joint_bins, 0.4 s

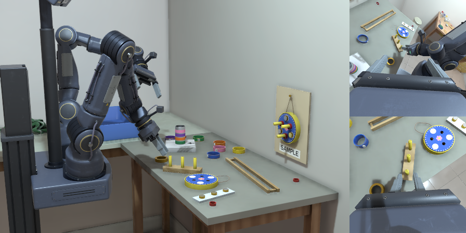R joints -6 19 27 139 98 -55 123, 368 -164 80, 51 -26 -82, -46 -89 0, 30. L joints -15 3 -3 107 36 65 120, 371 38 289, 2 -80 -60, -86 -33 40, 110. Torso joints 435. Base. Camera -172 -1765 579, 34 92 -21, 94 -35 -1

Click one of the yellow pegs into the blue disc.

134 147 116 125 98 133 144 70 128 128 128 128 128 128 128 255 128 128 128 128
